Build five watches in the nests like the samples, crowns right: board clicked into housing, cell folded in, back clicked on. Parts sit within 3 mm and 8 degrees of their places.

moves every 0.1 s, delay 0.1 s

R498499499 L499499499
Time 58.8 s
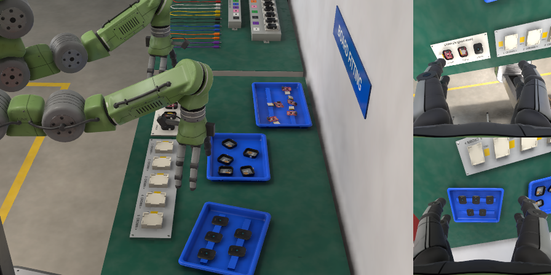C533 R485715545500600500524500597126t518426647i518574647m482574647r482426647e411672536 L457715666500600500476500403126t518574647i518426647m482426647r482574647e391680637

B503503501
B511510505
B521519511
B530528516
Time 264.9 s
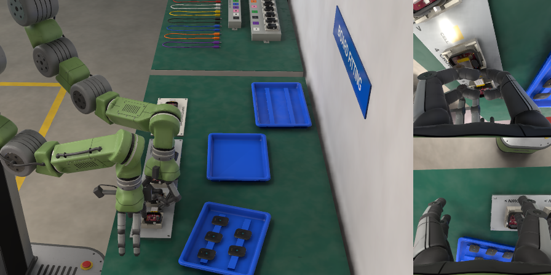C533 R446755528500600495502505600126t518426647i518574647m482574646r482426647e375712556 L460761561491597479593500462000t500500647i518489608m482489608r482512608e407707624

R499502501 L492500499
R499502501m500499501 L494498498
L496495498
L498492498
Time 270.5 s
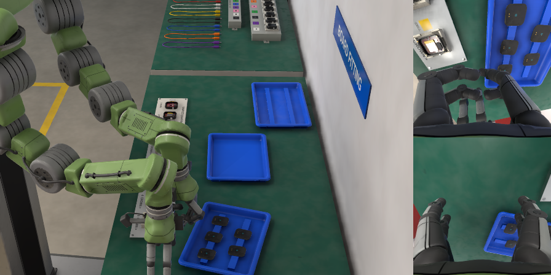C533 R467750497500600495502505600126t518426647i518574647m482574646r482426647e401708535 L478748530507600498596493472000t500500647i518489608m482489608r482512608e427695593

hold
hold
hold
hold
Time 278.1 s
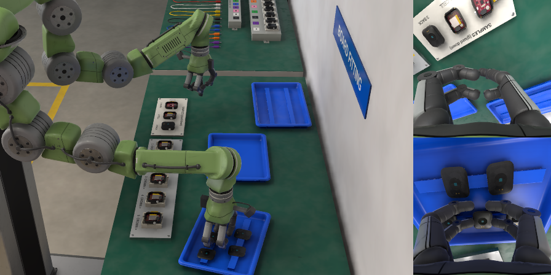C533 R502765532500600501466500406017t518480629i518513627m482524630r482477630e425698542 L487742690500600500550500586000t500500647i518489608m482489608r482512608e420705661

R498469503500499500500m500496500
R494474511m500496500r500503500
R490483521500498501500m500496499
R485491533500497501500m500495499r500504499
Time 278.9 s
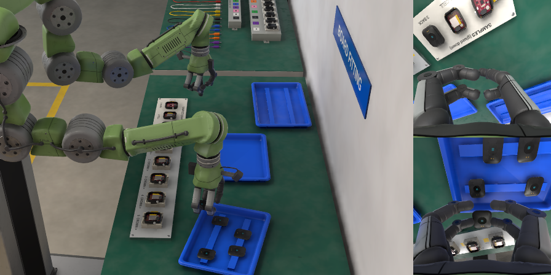C533 R493751552501600500473500404026t518479631i518521630m482523632r482477632e416696549 L487742690500600500550500586000t500500647i518489608m482489608r482512608e420705661

R477499552501495501500m500494497r500507497
R476499552501495501500
R476499551501495500500m500493497
R476498552501496500500r500508496
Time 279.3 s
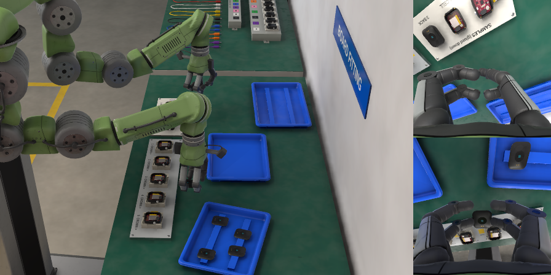C533 R483751575500600500480500402026t518479631i518521630m482523632r482477632e409698557 L487742690500600500550500586000t500500647i518489608m482489608r482512608e420705661

R476498552501496501500m500493496 L499499499
R477498552501495501500m500492496
R477498552501495500500r500509496
R477498552501495500500
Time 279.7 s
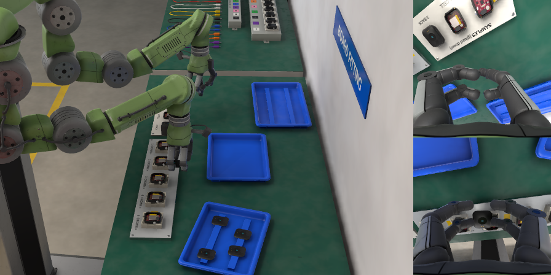C533 R472750598500600500487500401026t518479631i518521630m482523632r482477631e405699563 L487742690500600500550500586000t500500647i518489608m482489608r482512608e420705661

R477499551501495500500m500491495
R478499548501495500500r500510495
R480498543501496500500m500490495
R484498535501497500500
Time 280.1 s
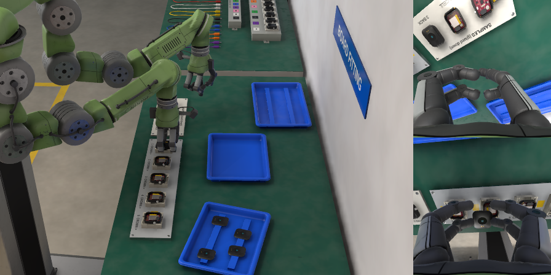C533 R462750621500600500495500400026t518479631i518521630m482523631r482477631e404699572 L487742690500600500550500586000t500500647i518489608m482489608r482512608e420705661

R487499528501497500500m500489495r500511495e501495514
R491499518
R494499510
R497499504m500488494r500512494
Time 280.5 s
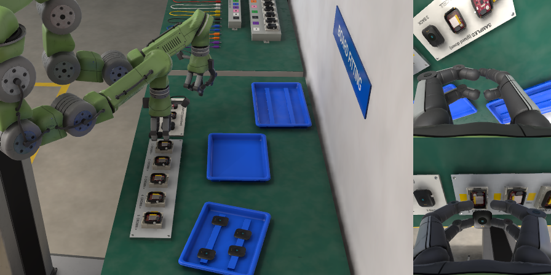C533 R457749634500600500499500400026t518479631i518521630m482523631r482477631e404697578 L487742690500600500550500586000t500500647i518489608m482489608r482512608e420705661

hold
Rm500487494
hold
Rr500513493
Rm500486494
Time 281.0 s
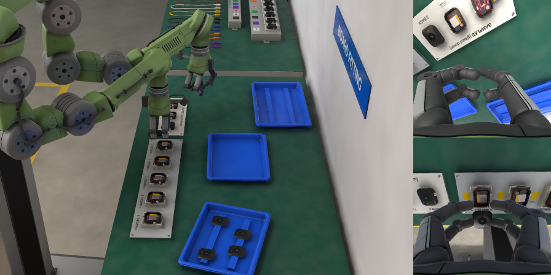C533 R456749635500600500499500400026t518479631i518521630m482523631r482477631e404697579 L487742690500600500550500586000t500500647i518489608m482489608r482512608e420705661

hold
Rr500514493
Rm500485493
hold
R499500499m500484493
R503503499r500515492
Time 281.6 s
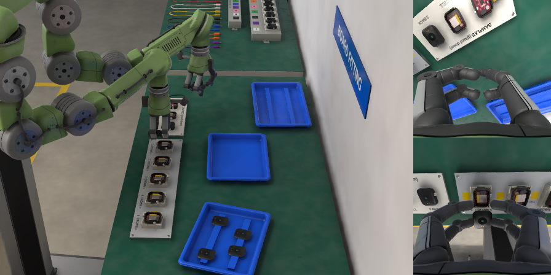C533 R456749635500600501499501400026t518479631i518521630m482523631r482477631e404697579 L487742690500600500550500586000t500500647i518489608m482489608r482512608e420705661

R508507499m500484492
R513511500499500500500m500483492
R515514499r500516492
R511513499
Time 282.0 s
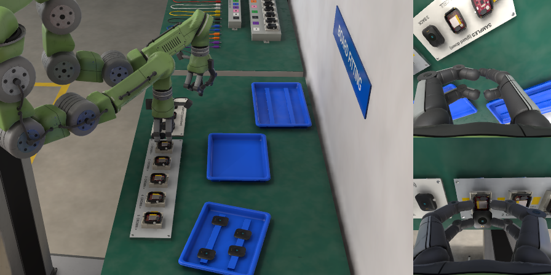C533 R460753635500600500499500400026t518479631i518521630m482523631r482477631e407697580 L487742690500600500550500586000t500500647i518489608m482489608r482512608e420705661

R505511499m500482491
R501508499
R499506499r500517491
R499503499m500481490
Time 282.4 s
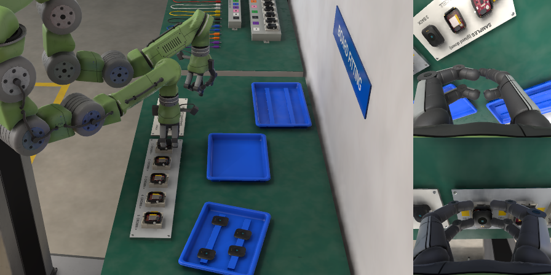C533 R463758635499600499499499400026t518479631i518521630m482523631r482477631e409699581 L487742690500600500550500586000t500500647i518489608m482489608r482512608e420705661

hold
Rr500518491
R499500499m500480490
Rr500518490
Rm500480489r500519490
Rt500493500i500506501m500486491r500513492
Rt500488501i500512501m500492493r500506494
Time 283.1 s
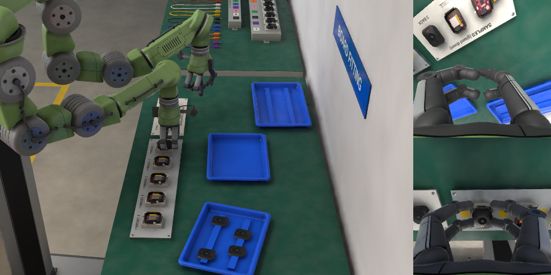C533 R463759635500600500499499400026t518479631i518521630m482523631r482477631e409699581 L487742690500600500550500586000t500500647i518489608m482489608r482512608e420705661

Rt500489502i500512502m500494495r500504496
Rm500496497r500503497
Rm500499499r500502499
Rm500501500r500500499
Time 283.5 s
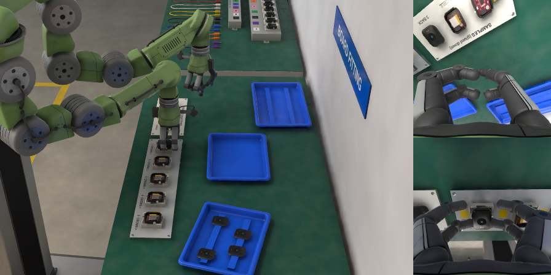C533 R463759635500600499499499400049t518468632i518532632m482522629r482476629e409699581 L487742690500600500550500586000t500500647i518489608m482489608r482512608e420705661

Rm500503501r500498500
Rm500505502r500496501
Rm500508503r500493503
Rm500508503r500493503
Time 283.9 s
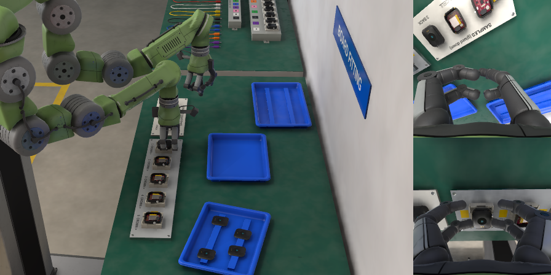C533 R463759635500600499499499400051t518467633i518534632m482525629r482474629e409699581 L487742690500600500550500586000t500500647i518489608m482489608r482512608e420705661

Rm500506502
Rr500497501
R499497499
R499493499
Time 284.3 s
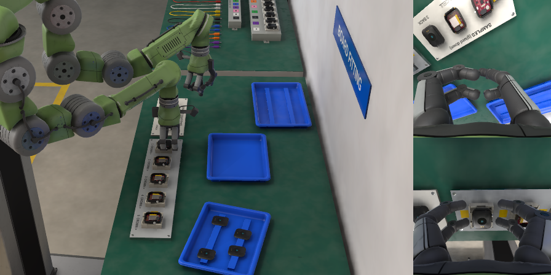C533 R463759635500600499499499400051t518467633i518534632m482533632r482468632e409699581 L487742690500600500550500586000t500500647i518489608m482489608r482512608e420705661

R499491499
R499492500
R499494500
R499497499
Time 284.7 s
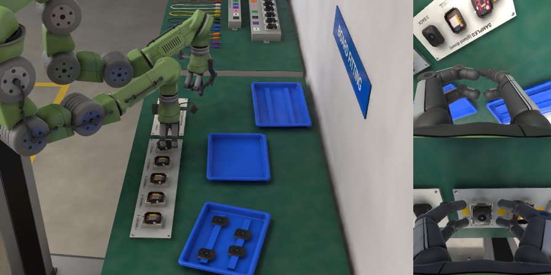C533 R463756635500600500499500400051t518467633i518534632m482533632r482467632e409698581 L487742690500600500550500586000t500500647i518489608m482489608r482512608e420705661

hold
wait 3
Rt500506498i500494498m500495498r500505498
Rt500511498i500488498m500489498r500511498
Rt500511499m500489499r500511499
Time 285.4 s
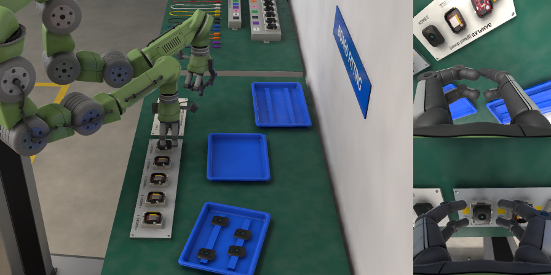C533 R463756635500600499499499400049t518468632i518533632m482532632r482468632e409698581 L487742690500600500550500586000t500500647i518489608m482489608r482512608e420705661

Ri500495500m500495500r500505500
Rt500503500i500495500m500495500r500505500
Ri500496500m500496500r500504500
hold
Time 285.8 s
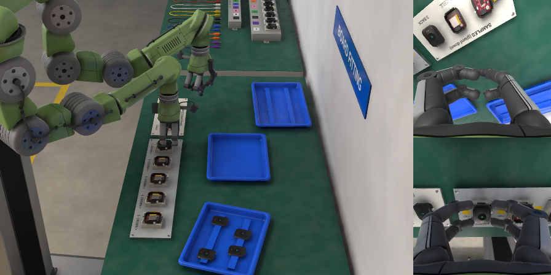C533 R463756635500600499499499400028t518479631i518523631m482523631r482477631e409698581 L487742690500600500550500586000t500500647i518489608m482489608r482512608e420705661

Rt500498499i500499499m500499499r500501499
Rt500501498i500496498m500495498r500504498
Rt500501500i500499500m500499500r500501500
R499500499500500498500t500501500i500498500m500498500r500502500
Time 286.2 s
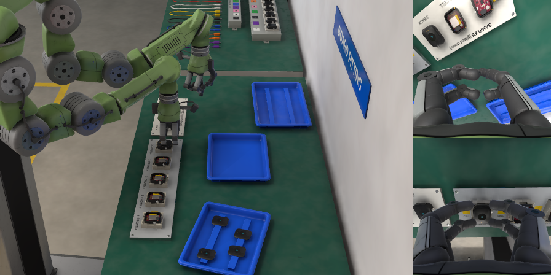C533 R463756635500600499499499400023t518479630i518518629m482518630r482482630e409698581 L487742690500600500550500586000t500500647i518489608m482489608r482512608e420705661

R498500499500500496500t500501501i500501501m500502501r500499501
R497501499501500495500
R498502499501501494500
R498504499500501495500
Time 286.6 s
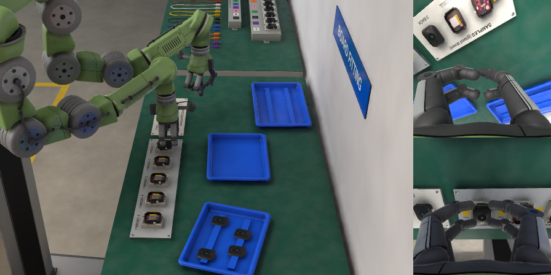C533 R463756635506600500499500400022t518481631i518518630m482519630r482482630e406700580 L487742690500600500550500586000t500500647i518489608m482489608r482512608e420705661

R498507499r500499500
R499509499
R499509499
R499511498r500499501
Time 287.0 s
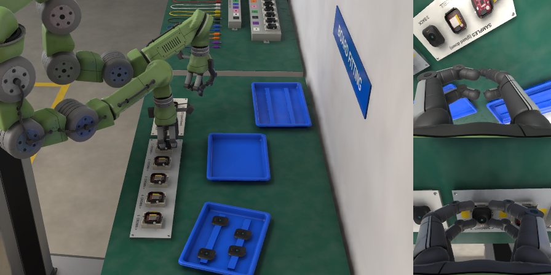C533 R463758635509600500498500400022t518481631i518518630m482519629r482482629e405702579 L487742690500600500550500586000t500500647i518489608m482489608r482512608e420705661

R498513498r500499502
R498513498m500499503r500499503
Rm500499504r500498504
Rm500499505r500498505
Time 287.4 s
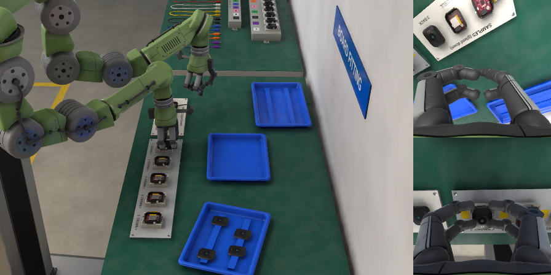C533 R463759635508600501498501400022t518481631i518518630m482520627r482482628e405702579 L487742690500600500550500586000t500500647i518489608m482489608r482512608e420705661

hold
R498512497m500499506r500498506
R498508497t500494500i500507500m500506506r500490506
R498501497t500490500i500510500m500512506r500484505
R499492496499502499500i500509500m500515505r500482504
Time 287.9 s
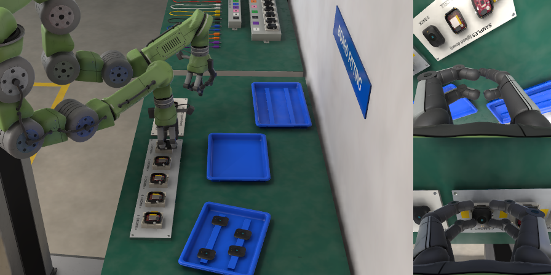C533 R463759635508600501498501400028t518478631i518521630m482519629r482481629e405702579 L487742690500600500550500586000t500500647i518489608m482489608r482512608e420705661

R501481494500505499500m500514503r500482504
R504478488500511499500m500502498r500493501
R508486479500519500500i500501500m500497497r500503498
R513494471500528500500r500507497
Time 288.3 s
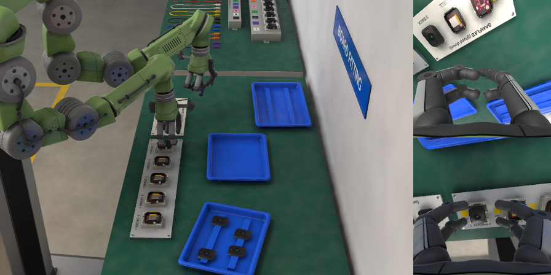C533 R465752631508600499486500401042t518471631i518528630m482532633r482464633e405700578 L487742690500600500550500586000t500500647i518489608m482489608r482512608e420705661

R517497464500536501500
R519500460500540501500
R521500458500542501500
R520500458501542501500
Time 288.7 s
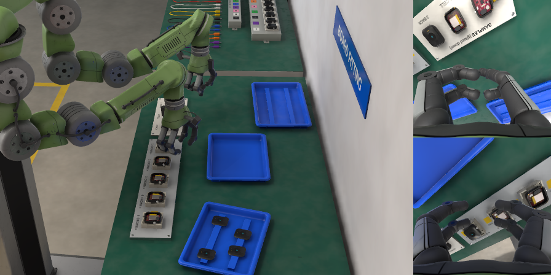C533 R473751616506600496436501423042t518471631i518529630m482529631r482470631e408701573 L487742690500600500550500586000t500500647i518489608m482489608r482512608e420705661

R520499458501541500500
R519499458500541500500
R520499458500542500500
R520499458501542500500
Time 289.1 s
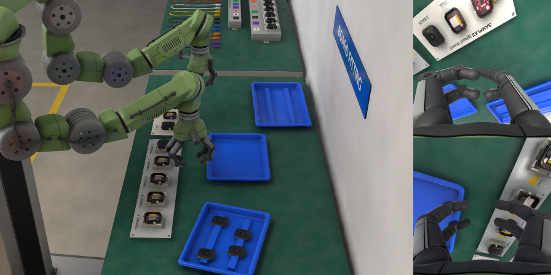C533 R482751597502600495403501477042t518471631i518529630m482529631r482470631e412703567 L487742690500600500550500586000t500500647i518489608m482489608r482512608e420705661

R520500458501541500500
R520500458501541500500
R520499458501542500500
R519499458500541499500
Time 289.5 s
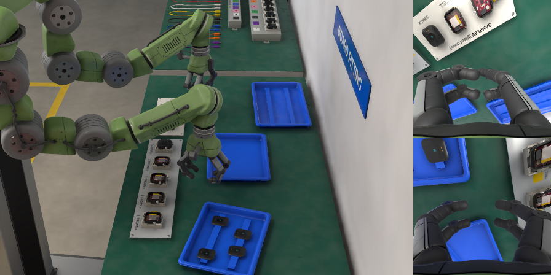C533 R492751579498600497408500540042t518471631i518529630m482529631r482470631e419704561 L487742690500600500550500586000t500500647i518489608m482489608r482512608e420705661

R519499458500541499500
R519499458501542499500
R520499458500542498500
R519499459500541498500
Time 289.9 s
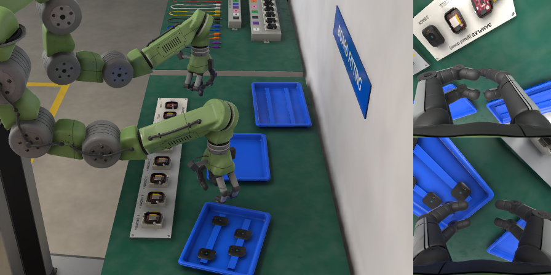C533 R501751561498600500451499587042t518471631i518529630m482529631r482470631e426704554 L487742690500600500550500586000t500500647i518489608m482489608r482512608e420705661

R519499459500540499500
R517500463500537499500
R515500468500532498500
R511504475499525498500
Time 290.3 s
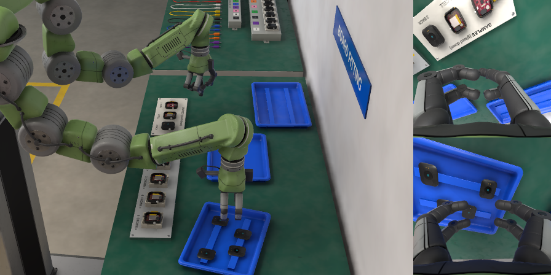C533 R510752544499600501507499600042t518471631i518529630m482529631r482470631e434703547 L487742690500600500550500586000t500500647i518489608m482489608r482512608e420705661

R507510482499518499500
R503514490500511499500
R501512496
R499508499
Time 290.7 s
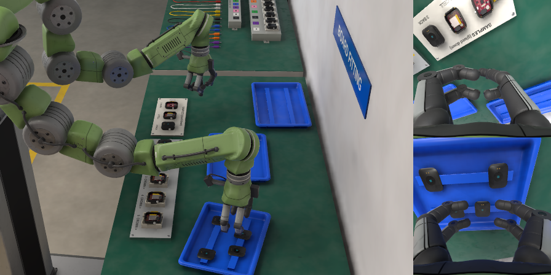C533 R513756538500600500531500595042t518471631i518529630m482529631r482470631e436703543 L487742690500600500550500586000t500500647i518489608m482489608r482512608e420705661

hold
hold
R499499500500500500500
hold
hold
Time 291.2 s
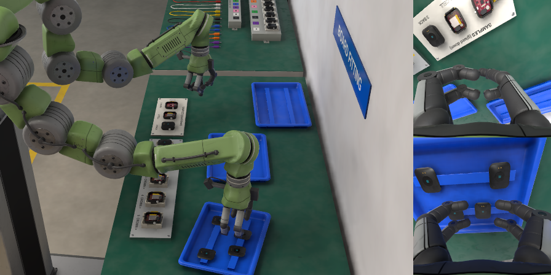C533 R513758538500600500531500595042t518471631i518529630m482529631r482470631e436704543 L487742690500600500550500586000t500500647i518489608m482489608r482512608e420705661

R498505501
R498511501
R498513501
R499512500
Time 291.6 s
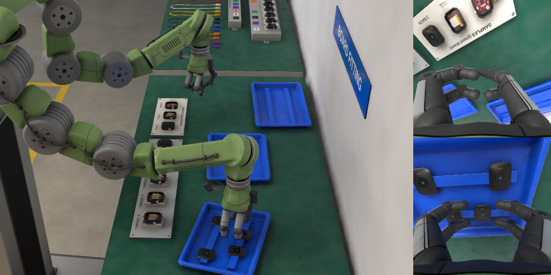C533 R513761538500600500531500595042t518471631i518529630m482529631r482470631e436705544 L487742690500600500550500586000t500500647i518489608m482489608r482512608e420705661

R499510500500500500500
R498508500
R499504500
hold
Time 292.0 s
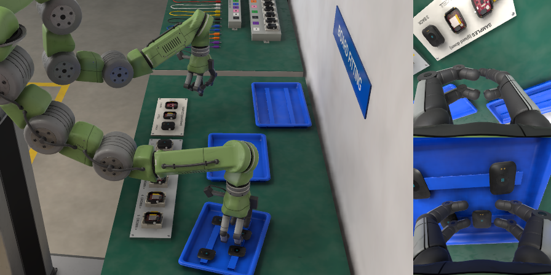C533 R513765538500600500531500595042t518471631i518529630m482529631r482470630e436706544 L487742690500600500550500586000t500500647i518489608m482489608r482512608e420705661

hold
Rr500501500
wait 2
Rt500506500i500495500m500495500r500505500
hold
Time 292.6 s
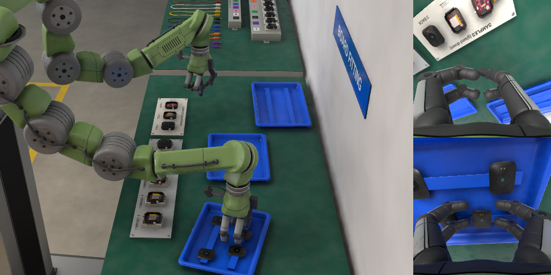C533 R513765538500600500531500595042t518471631i518529630m482529630r482471630e436706544 L487742690500600500550500586000t500500647i518489608m482489608r482512608e420705661

Ri500495500
Rt500502500i500495500m500495500r500505500
Rt500501500
Rt500502500r500504500
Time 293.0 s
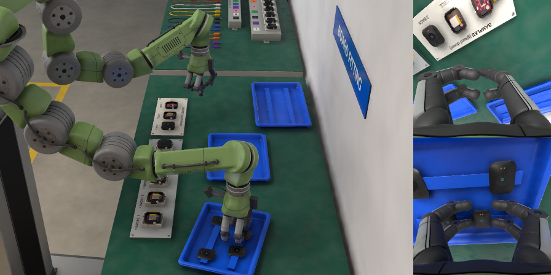C533 R513765538500600500531500595030t518477631i518522630m482524630r482476630e436706544 L487742690500600500550500586000t500500647i518489608m482489608r482512608e420705661

Rt500498500m500499500r500501500
Rt500500499i500497499m500496499r500504499
Rt500502498i500494497m500493497r500507497
Rt500504498i500493497m500491497r500508497
hold
